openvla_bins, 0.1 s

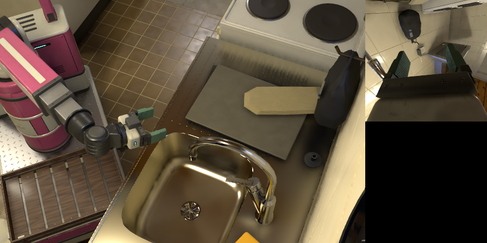R -81 5 1423, 89 -28 36, -45 -71 55, 80. Camera 2163, -6 -53 -85

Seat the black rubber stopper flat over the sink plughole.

137 125 131 116 123 121 201
